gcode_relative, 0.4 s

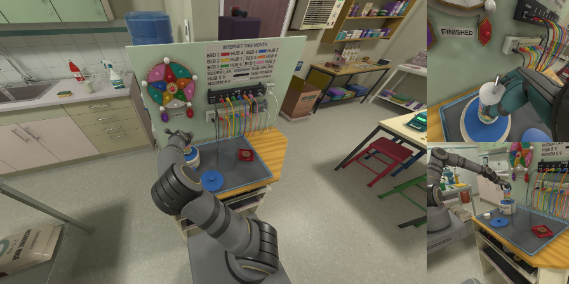R 628 103 207, 46 27 -85, 51 -86 0, 36, tips 13 5 104, 13 70 105, 6 38 52. Base. Head -18 44. Camera 18 134 766, 68 -22 -69, -31 -95 0

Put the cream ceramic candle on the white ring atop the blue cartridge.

G91 G1 X-0.5 Y0.0 Z-0.3 A0.0 B0.0 C0.0 S44.4
M100 (thumb) 0.0 -4.1 0.0
M100 (index) 0.0 6.7 0.0
M100 (middle) 0.0 -2.1 6.5
